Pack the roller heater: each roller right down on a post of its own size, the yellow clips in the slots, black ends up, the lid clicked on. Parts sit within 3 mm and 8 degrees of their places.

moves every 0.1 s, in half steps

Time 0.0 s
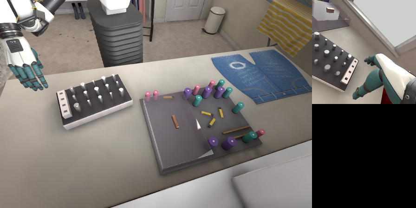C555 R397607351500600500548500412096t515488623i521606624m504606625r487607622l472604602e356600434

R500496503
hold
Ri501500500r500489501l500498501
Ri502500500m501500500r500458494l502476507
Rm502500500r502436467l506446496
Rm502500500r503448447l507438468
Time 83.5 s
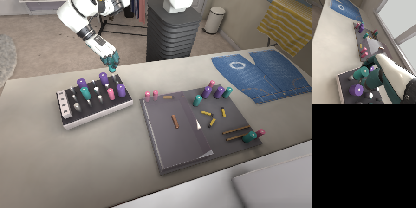C555 R454616383501600500594499467022t516528624i524568625m506563624r490543556l478542550e449582463

R499540507m500497499
R500544506
R500554506t502509498i499492498m500499500
R502560504t501507498i499494498
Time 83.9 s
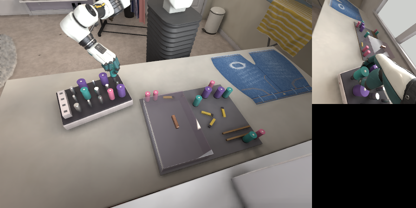C555 R454626383504600500594496467022t516528624i524568625m506563625r490543556l478542550e448585465

R503554505t500503500i500498500m500499500
R502540504t500499500i500501500m500501500
R502520504
hold
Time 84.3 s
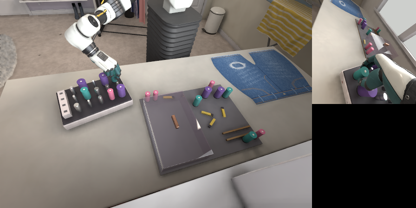C555 R454634383504600500594496467025t515526624i524569625m506564625r490543556l478542550e450588465

hold
hold
R502494504t500495500i500505500m500507500r500498502l500499502
Rt500494500m500508500r500499504l500499503
R503492505i500504500r500498507l501498506
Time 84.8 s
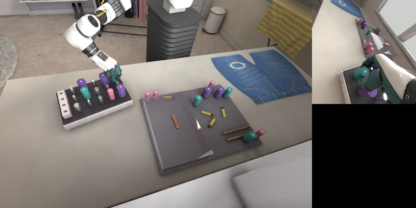C555 R454634383504600500594496467035t515522624i524573625m506571625r490542558l478541553e450588465

R502488507t500498500i499500500l501499504
R500468506r500500504
R505446504t500499500i500501500m500502500r500500502l500500502
R524432502500502500500r500500502
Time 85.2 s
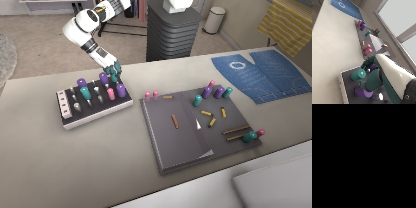C555 R454627383504600499594496467038t515520624i524573625m506573625r490541564l478540557e449586465

R550434503500504500500l500500502
R585454502500508500500r500500502l500500502
R612476498499510502500r500499501
R628496499500512500500r500499501
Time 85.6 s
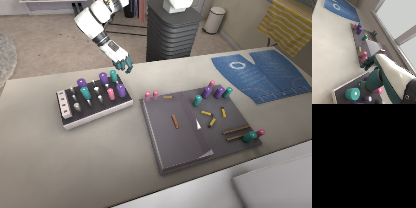C555 R471620382503600499593497462039t515520624i524574625m506574625r490541566l478540559e446584467

R632504497500512500500l501499501
R630506496500514500500
R630504496500512500500
R629504497500512500500
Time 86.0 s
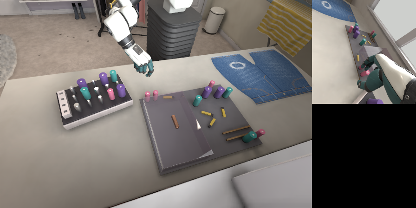C555 R495622381503600500589497455040t515520624i524574625m506574625r490540566l479539560e453595465

R629504497500512500500
R627506496500514500500
R627506496500512500500
R627506496499512502500
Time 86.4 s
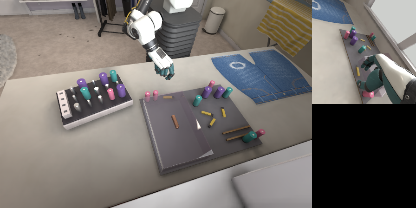C555 R519624380503600500585498448040t515520624i524574625m506574625r490540566l479539560e473611459

R627504496499512502500
R627504496499514502500
R627504496500512503500
R626506497500512503500
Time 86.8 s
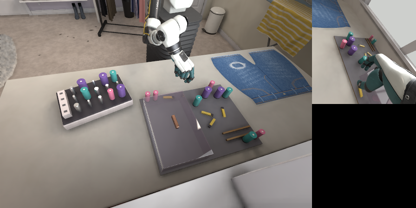C555 R543625378502600500581499441040t515520624i524574625m506574625r490540566l479539560e502619456

R627506496499512502500
R627506496500512500500
R627504496500512500500
R626504497499512502500
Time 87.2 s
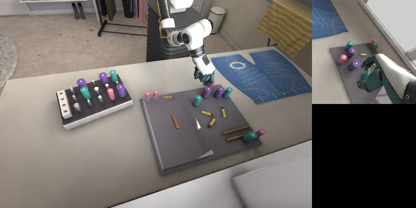C555 R568627377502600501576499434040t515520624i524574625m506574625r490540566l479539560e528618457

R626504497499514502500
R627504496499514502500
R627506496499512502500
R625510496499512502500
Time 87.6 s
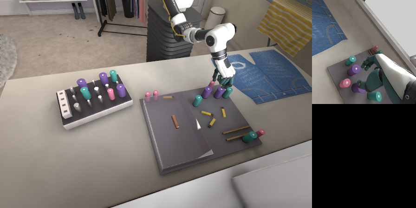C555 R592629376500600500570500428040t515520624i524574625m506574625r490540566l479539560e547611460

R615512495499512502500
R586518498
R555520500498506499500
R524516502
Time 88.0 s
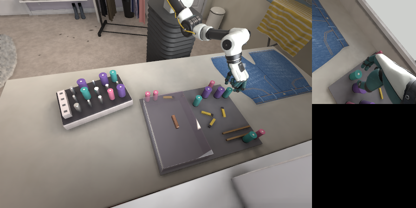C555 R607633375500600500566500425040t515520624i524574625m506574625r490540566l479539560e557603462

R507504501
hold
R499498502
hold
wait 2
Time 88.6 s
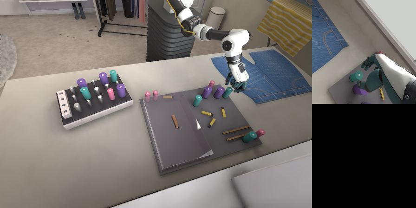C555 R607633375500600500566500425040t515520624i524574625m506574625r490540566l479539560e558603462

hold
hold
R500496500
hold
hold
R500496503
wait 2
R502520504
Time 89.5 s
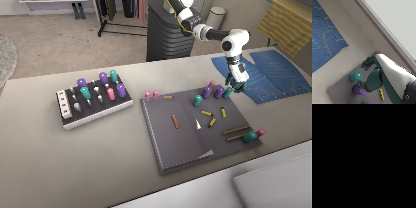C555 R607633374500600500566500425040t515520624i524574625m506574625r490540566l479539560e558603462

R502542504
R502556504
R500546503t500506500i500494500m500495500
R500530503t500504500i499498500m500499500
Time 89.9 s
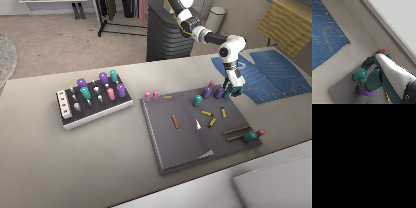C555 R608642374500600500566500425038t515520624i524573625m506573625r490540566l479539560e557605463

Rt501517497i499492499m500493499r500500498l500501498
Rt500503500i500495500m500496500r500501500l500501500
Rt500502500r500500501
Rt500501500i500498499m500500501r500500501l500500501
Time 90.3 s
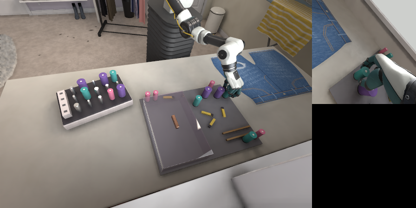C555 R608644374500600500566500425027t515526624i524569626m506568625r490541566l479540559e556606463

R500498503t502519495i499493498m500493498r500500498l500500498
Rt504533486i498486495m499486494r500500497
R499482504t505536484i497482495m499484493r500500497l501500497
R497458503i497480494m499484493r500500497l501501498
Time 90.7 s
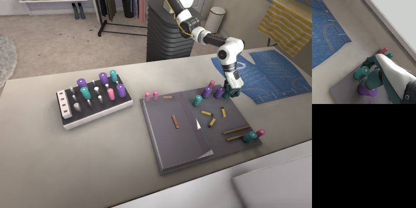C555 R607644375500600500566500425021t515531623i524570625m505566624r490540563l479540557e556606463

R493422502t503525490i497482495m500488495r500500497l501501498
R489396501500502500500t502519494i498485496m501491497r500500497l500500498
R470394501500506500500t502517495i498486497m501492498r500500497l500500498
R442418500500510500500t502515495i498487497m501493498l500500498
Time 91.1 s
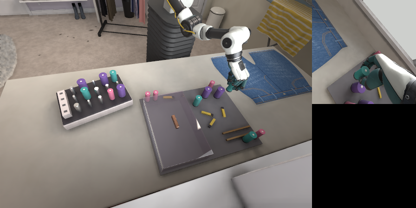C555 R605627374501600500565499424022t515530623i524569625m506566624r490540560l479540555e557602461

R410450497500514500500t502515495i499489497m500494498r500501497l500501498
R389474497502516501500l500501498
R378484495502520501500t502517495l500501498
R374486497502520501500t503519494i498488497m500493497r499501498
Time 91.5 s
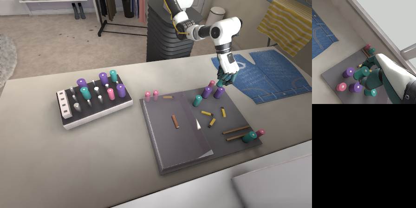C555 R586621373501600500556500417022t515530623i525569625m506565625r490541557l478541552e549609459

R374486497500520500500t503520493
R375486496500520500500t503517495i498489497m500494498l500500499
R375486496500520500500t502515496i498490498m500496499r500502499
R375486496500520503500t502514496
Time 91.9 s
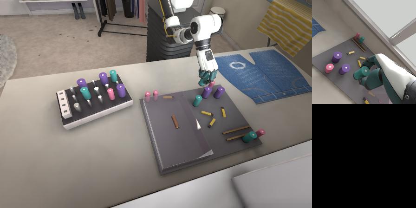C555 R561619372501600500545499410021t515531623i525569626m506563624r490542556l478542551e534615457

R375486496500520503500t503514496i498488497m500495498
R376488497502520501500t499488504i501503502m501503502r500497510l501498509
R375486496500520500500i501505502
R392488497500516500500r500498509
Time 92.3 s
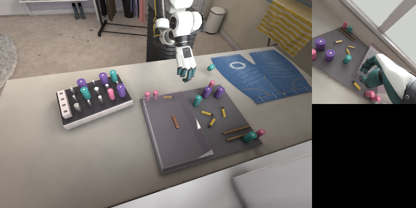C555 R537617371500600500532500405014t516534623i524562625m506563625r490540563l479539557e515618454

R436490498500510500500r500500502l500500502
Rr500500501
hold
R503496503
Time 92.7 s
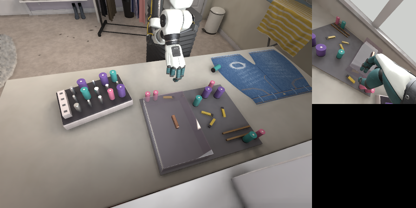C555 R529616371501600500528500404020t515529625i524564625m507564625r490540566l479539559e507618454

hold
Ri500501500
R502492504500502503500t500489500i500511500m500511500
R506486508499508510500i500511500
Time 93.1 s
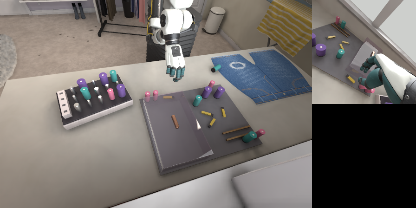C555 R529616371500600500528500404024t515527625i524566625m507566626r490540566l479539559e508618454

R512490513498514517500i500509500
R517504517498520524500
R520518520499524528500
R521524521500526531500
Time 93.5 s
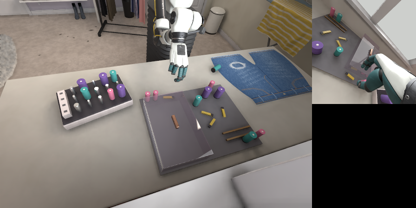C555 R531617373487599500516502401042t515518625i524575625m507575625r490540566l479539559e520619456

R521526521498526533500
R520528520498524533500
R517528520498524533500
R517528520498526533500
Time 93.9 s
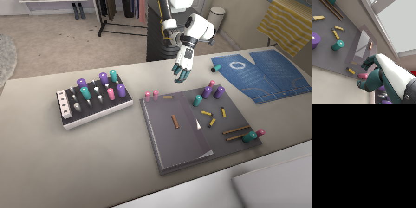C555 R534622377467594504499504400042t515518625i524575625m507575625r490540566l479539559e533621461

R518528518498526533500
R518532518500524531500
R515532516499518526500
R511532512498514517500
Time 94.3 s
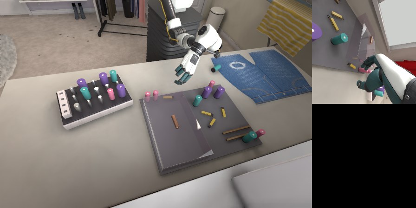C555 R537629380450586510483501401042t515518625i524575625m507575625r490540566l479539559e542621466

R505524507499508510500
hold
hold
hold
B500500501
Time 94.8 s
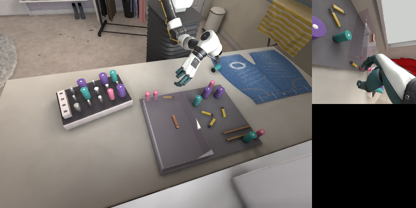C555 R537632380446584511480500402042t515518625i524575625m507575625r490540566l479539559e543621467

B498498506
B494495516
B490491528
B487488539
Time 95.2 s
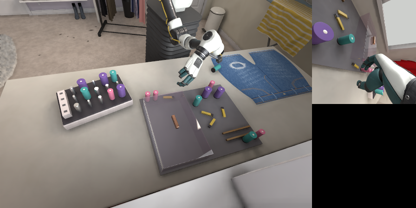C555 R542632381446584509484500401042t515518625i524575625m507575625r490540566l479539559e543621468

B484485549
B480482559
B478479567
B476477574
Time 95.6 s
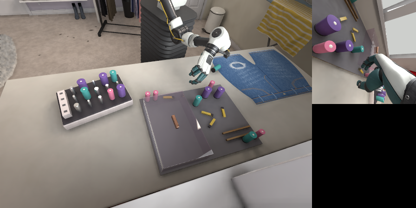C555 R558632386445584500500500400042t515518625i524575625m507575625r490540566l479539559e546621472

B475475578
B473474582
B473474583
B472473585
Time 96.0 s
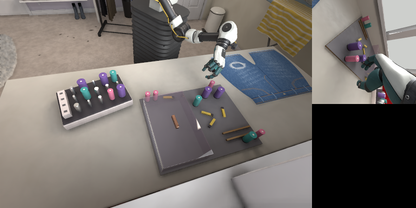C555 R580632398447584488523500403042t515518625i524575625m507575625r490540566l479539559e549621479

B473474583
B474474580
B476476575
B477478569
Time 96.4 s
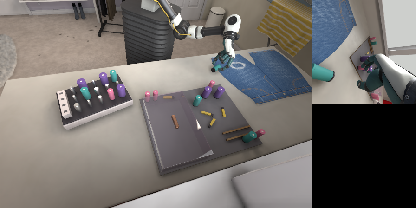C555 R599632415451584476544500410042t515518625i524575625m507575625r490540566l479539559e550621486

B480481561
B483484553
B486487543
B489491532
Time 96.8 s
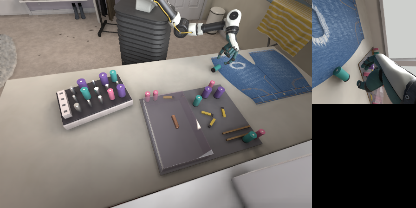C555 R610632428455584469558500418042t515518625i524575625m507575625r490540566l479539559e550621491

B493494521
hold
hold
hold
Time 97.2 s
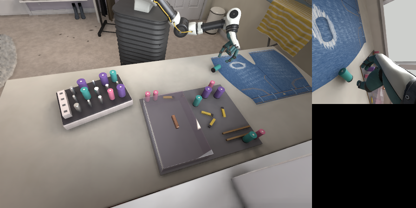C555 R612632432456584467561500421042t515518625i524575625m507575625r490540566l479539559e550621493

B500500501
hold
hold
hold
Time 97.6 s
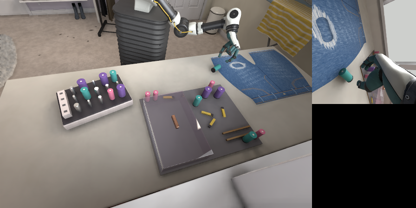C555 R612632432456584467561500421042t515518625i524575625m507575625r490540566l479539559e550621493

hold
R498524506
R495550509500498500500
R494566510500498500500
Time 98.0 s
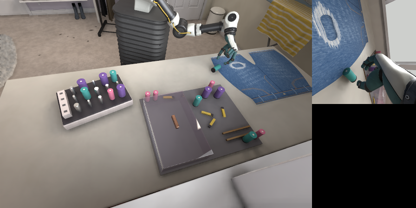C555 R612638433456584467561501421042t515518625i524575625m507575625r490540566l479539559e549623493

R496556507
R498548506498498499500
R499542504
R500534503
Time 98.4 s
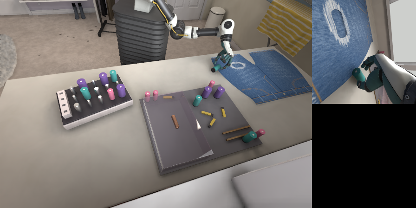C555 R612648433457584466562500422042t515518625i524575625m507575625r490540566l479539559e545627495

R499528502t500507500i500495500m500495500
R497518500
Ri500495500m500495500
R499498502t500505500i500495500m500495500
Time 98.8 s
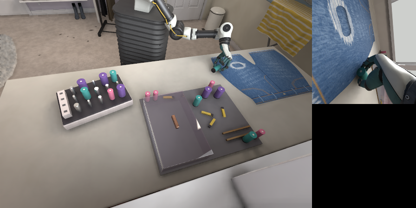C555 R612652433457584466562500422031t515525625i524570625m507570625r490540566l479539559e544628495

Ri500495500m500495500
Rt500510498i499495499m500495499r500500499
Rt502524493i499489497m499488496r500500497l500500497
Rt502530489i498486495m499486494l501500497
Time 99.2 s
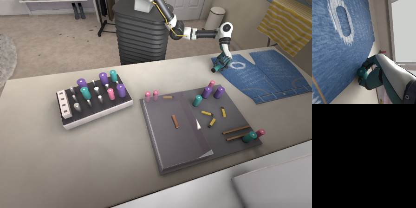C555 R612652433457584466562500422025t515528624i524567625m506568626r490540564l479539558e544627495

R497484497503500500500t502523493i499489497m499489496r500500497
R491464489508498499500t501519494i499491498m500490497r500500497l501501498
R482448469517496499500t501517495i499492498m500491497l500500498
R470446446528492498500t501516495i499493498m500492497r500500497l500500498
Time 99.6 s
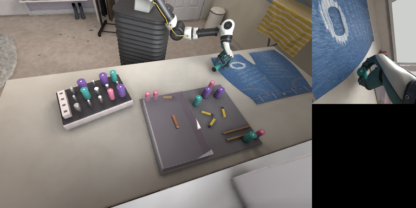C555 R610646430458586471563505423024t515528624i524567625m506568626r490540561l479540555e544627492

R463448426537490497500t501513497i499494499m500493498r500500497l500500498
R461452422541488495500t501512497i499495499m500494498l500501498
R462456425542488494500t500511497r500501498l500501498
R462460431542488491500i500495499r500501498l500501498
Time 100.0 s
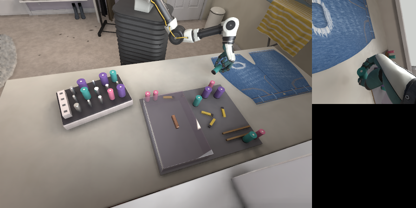C555 R603638416462592492570523432025t516527625i523567625m507568626r490540558l479541553e542623472

R461458435540488490500t500510498i500496499m499495498
R459460441540488490500r500501499
R457460445540486487500l500501499
R456462449540486487500r499501499
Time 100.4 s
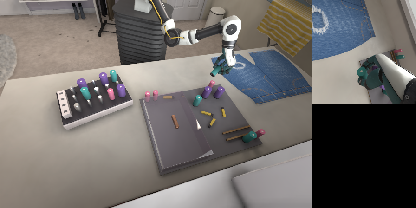C555 R595632405469594514577533445025t515527625i524567625m506568625r490541557l478542551e534616451

R456462457539486486500
R455464464540488484500
R452466470538488483500r500502499
R451470477538488483500
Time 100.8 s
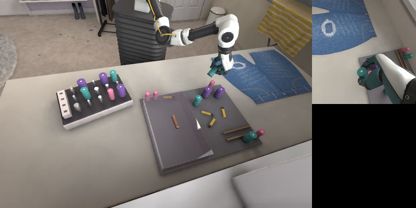C555 R587625398476591535584538461025t515527625i524567625m506568625r490542556l478542551e521606435

R452470482538486480500
R449472488538486477500
R449472495536486476500
R449474501535486477500
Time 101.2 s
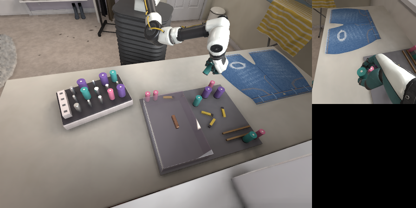C555 R578621396484583554592532478025t515527625i524567625m506568625r490543556l478542551e506598426

R449474507534486476500
R450474510532486475500
R450472512533486473500
R452472517532486472500
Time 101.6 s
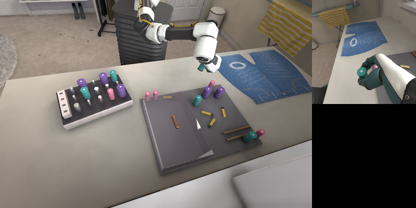C555 R569616398491572569598520493025t515527625i524567625m506568625r490543555l478542551e494590421

R456476518532486472500
R459480517529486472500
R469490515525488477500
R477502512518492482500
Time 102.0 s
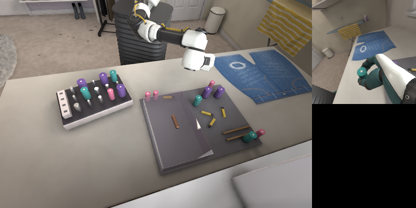C555 R562613401496560580600503503025t515527625i524567625m506568625r490543555l478542551e487585420

R485508508510496488500
R492504506504498495500
hold
hold
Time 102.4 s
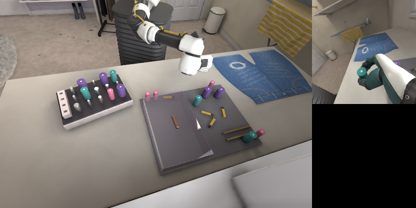C555 R561614401496557582600500504025t515527625i524567625m506568625r490543555l478542551e487586420

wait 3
R496496505
hold
hold
R498496506
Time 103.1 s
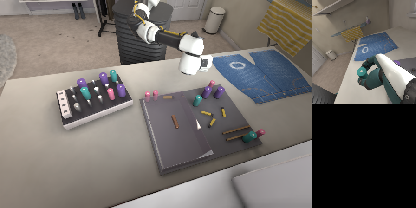C555 R561614402496557582600500504025t515527625i524567625m506568625r490543555l478542551e486586420

hold
hold
B500499499
B499496494
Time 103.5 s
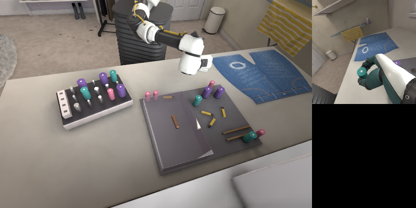C555 R561614402496557582600500504025t515527625i524567625m506568625r490543555l478542551e486585420

Rm501496499 B497490485
B495482475
B493475464
B491469455
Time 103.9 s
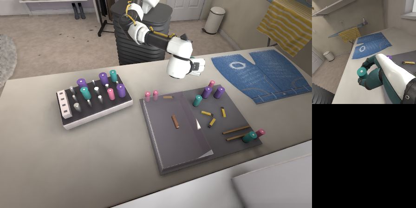C555 R548614392502557582600500498025t515527625i524567625m507568626r490543556l478542551e475585415

Rt500509498 B489463447
Rr500500501 B488459442
B487457437
B486456435
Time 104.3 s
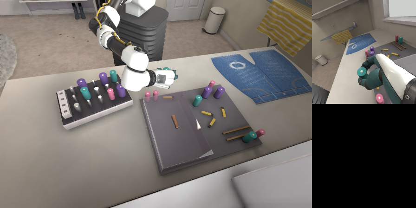C555 R513614370515557581598500482025t515527625i524567625m507568626r490543556l478542551e444585405

B486456436
B487458439
B488461443
B489465449
